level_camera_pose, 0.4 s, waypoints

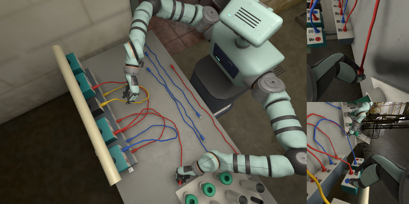R -128 651 245, -57 72 -40, 49 -10 -87, 12, tips 13 22 105, 13 56 105, 6 37 62. L 113 855 -98, -15 70 -70, 98 0 -21, 3, tips 14 -28 104, 13 -51 105, 6 -38 53. Base. Camera 912, -2 94 34, 100 2 0
R468663311443572460549490413012t500500500i500500500m500500500 L528714225485570430598500479003t500500500i500500500m500500500 B500500500

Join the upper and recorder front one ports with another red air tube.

L519680241465570438585496448000t500488496i502512496m500500499
